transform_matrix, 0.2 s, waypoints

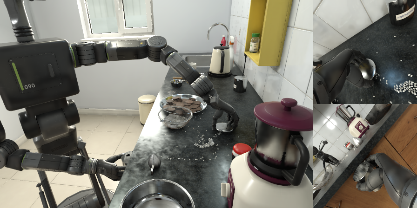R 364 220 854, 3 100 -9, 100 -3 0, 68, tips 15 6 124, 20 88 125, 4 89 125, -12 89 121, -28 89 109. L 515 612 927, 1 -2 -100, -50 -86 1, 72, tips 14 -2 124, 22 -89 125, 4 -89 125, -13 -82 121, -28 -84 109. Camera 980 -40 1410, -76 50 -42, 57 82 -6
right matrix: 0.001 0.999 0.035 0.364 0.088 -0.035 0.996 0.220 0.996 0.002 -0.088 0.854; gripper: 0.068; thumb: 0.015 0.006 0.124; index: 0.020 0.088 0.125; middle: 0.004 0.089 0.125; ring: -0.012 0.089 0.121; little: -0.028 0.089 0.109
left matrix: 0.865 -0.502 0.011 0.515 -0.502 -0.865 -0.017 0.612 0.018 0.009 -1.000 0.927; gripper: 0.072; thumb: 0.014 -0.002 0.124; index: 0.022 -0.089 0.125; middle: 0.004 -0.089 0.125; ring: -0.013 -0.082 0.121; little: -0.028 -0.084 0.109

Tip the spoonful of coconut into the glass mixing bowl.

right gripper: 0.053; thumb: 0.016 0.028 0.122; index: 0.020 0.076 0.125; middle: 0.004 0.083 0.124; ring: -0.012 0.085 0.121; little: -0.028 0.090 0.109
left matrix: 0.864 -0.503 0.011 0.515 -0.503 -0.864 -0.018 0.590 0.019 0.010 -1.000 0.927; gripper: 0.057; thumb: 0.016 -0.034 0.122; index: 0.021 -0.071 0.124; middle: 0.004 -0.080 0.125; ring: -0.013 -0.079 0.121
